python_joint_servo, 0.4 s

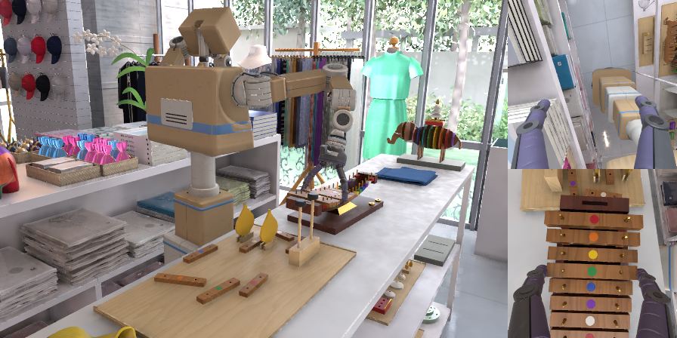R joints 101 20 101 126 52 11 29, 32 -556 98, -40 -2 -92, -5 100 0, 126, tips 0 -76 145, 0 75 146. L joints 130 35 -104 117 -84 32 -99, 332 240 255, 0 0 -100, 0 -100 0, 126, tips 0 75 146, 0 -74 147. Torso joints 565. Base. Camera -1031 -1252 498, 70 66 -25, 69 -73 1
right.servo_j([1.766, 0.355, 1.762, 2.207, 0.912, 0.197, 0.514])
right.gripper.move(0.126)
right.move_thumb(0.000, -0.076, 0.145)
right.move_index(0.000, 0.075, 0.146)
left.servo_j([2.263, 0.605, -1.809, 2.050, -1.460, 0.566, -1.731])
left.gripper.move(0.126)
left.move_thumb(0.000, 0.075, 0.146)
left.move_index(0.000, -0.074, 0.147)
torso.move(0.565)
base.move(0.000, 0.000, 0.000)

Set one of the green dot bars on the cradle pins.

right.servo_j([1.750, 0.361, 1.785, 2.201, 0.908, 0.177, 0.524])
right.gripper.move(0.119)
right.move_thumb(0.000, -0.062, 0.150)
right.move_index(0.000, 0.055, 0.151)
